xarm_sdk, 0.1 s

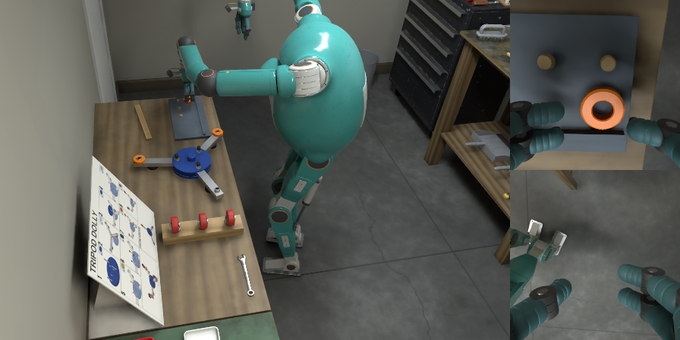R 307 -310 210, 0 0 -100, 47 -88 0, 40, tips 0 -29 145, 12 28 146, -12 28 146. L 492 -25 40, 0 0 -100, 32 -95 0, 47, tips 0 33 130, 12 -31 130, -12 -32 131. Base. Camera 46 1694 1187, 6 -75 -66, -99 -13 5
right.set_servo_cartesian([307.2, -310.2, 210.0, -179.8, -0.1, 28.0])
right.set_gripper_position(267)
right.move_thumb(0.0, -29.0, 145.3)
right.move_index(11.5, 27.7, 146.5)
right.move_middle(-11.5, 27.7, 146.3)
left.set_servo_cartesian([491.6, -24.9, 39.8, -179.8, 0.0, 18.4])
left.set_gripper_position(318)
left.move_thumb(0.0, 33.1, 129.7)
left.move_index(11.5, -30.9, 130.3)
left.move_middle(-11.5, -31.6, 130.9)
base.move(0.0, 0.0, 0.0)

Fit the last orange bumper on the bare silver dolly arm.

right.set_servo_cartesian([307.2, -310.1, 210.0, -179.8, -0.1, 28.0])
right.set_gripper_position(265)
right.move_thumb(0.0, -29.1, 145.2)
right.move_index(11.5, 27.5, 146.4)
right.move_middle(-11.5, 28.3, 146.3)
left.set_servo_cartesian([495.1, -29.8, 36.8, -179.6, 0.6, 16.9])
left.move_thumb(0.0, 33.0, 129.8)
left.move_index(11.5, -30.3, 130.3)
left.move_middle(-11.5, -31.3, 130.5)
